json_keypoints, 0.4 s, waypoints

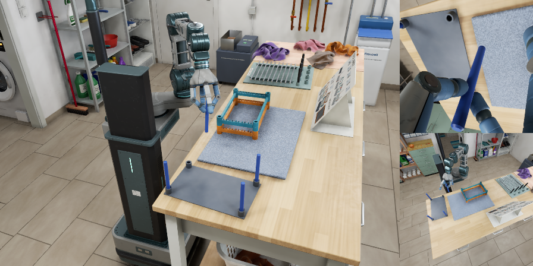R -168 -369 1119, -36 -21 -91, 49 -87 0, 6, tips 0 -10 156, 98 0 156, 0 15 157, -97 0 156. Base. Camera -1337 -784 1812, 78 30 -55, 33 -94 -4
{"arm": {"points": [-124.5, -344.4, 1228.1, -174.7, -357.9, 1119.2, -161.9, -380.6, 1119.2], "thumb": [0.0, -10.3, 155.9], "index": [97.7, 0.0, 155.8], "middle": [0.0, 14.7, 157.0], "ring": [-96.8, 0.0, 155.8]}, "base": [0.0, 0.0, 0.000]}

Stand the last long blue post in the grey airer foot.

{"arm": {"points": [-123.7, -344.3, 1228.2, -172.6, -360.5, 1119.3, -162.8, -377.9, 1119.3], "thumb": [0.0, 19.9, 133.2], "index": [98.1, 0.0, 155.6], "middle": [0.0, -34.1, 106.7], "ring": [-96.9, 0.0, 155.8]}, "base": [-15.6, 0.0, 0.006]}
